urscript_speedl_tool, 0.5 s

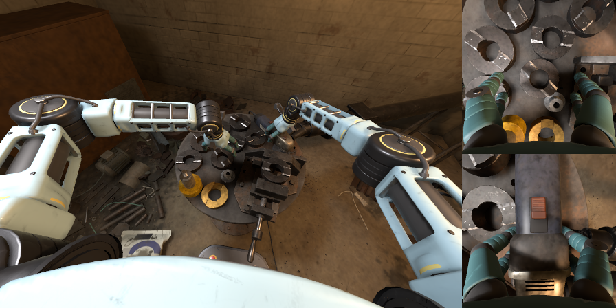R 213 545 508, -13 96 24, 91 2 42, 55, tips 19 -36 130, 19 35 131, -19 41 131, -19 -41 131. L -42 485 383, 8 95 30, 97 0 -26, 107, tips 19 62 132, 19 -62 132, -19 -61 131, -19 62 131. Base. Head 9 54. Camera 1337, 0 81 58, 100 0 0

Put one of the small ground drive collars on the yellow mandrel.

speedl(in_tool([-0.002, -0.001, 0.009, 0.00, 0.00, 0.00]), a=5) # right
rq_move(124) # right
set_thumb([0.001, -0.057, 0.014]) # right
set_index([-0.002, 0.087, 0.030]) # right
set_middle([-0.002, 0.092, 0.026]) # right
set_ring([-0.002, -0.090, 0.026]) # right
speedl(in_tool([-0.023, 0.003, 0.073, 0.00, 0.00, 0.00]), a=5) # left
rq_move(10) # left
set_thumb([0.000, 0.000, 0.000]) # left
set_index([0.000, 0.000, 0.000]) # left
set_middle([0.000, 0.000, 0.000]) # left
set_ring([0.000, 0.000, 0.000]) # left
set_base([0.000, 0.000, 0.000])
set_head([0.00, 0.00])
